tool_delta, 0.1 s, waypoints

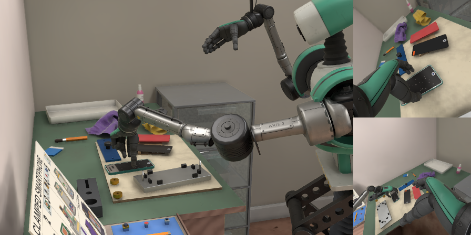R 152 233 1603, -35 63 -69, -87 4 48, 96, tips 15 -12 123, 21 106 124, 4 106 125, -13 107 122, -28 104 102. L -153 558 1369, 1 100 2, 35 1 -94, 65, tips 15 -7 124, 24 -87 126, 6 -87 125, -10 -40 66, -21 -39 59. Base. Camera 599, 0 29 96, 100 0 0

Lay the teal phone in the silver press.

R501500500500500500500 L500501502500500500501t500500500i500500500m500500500r500500500l500500500 B500500500
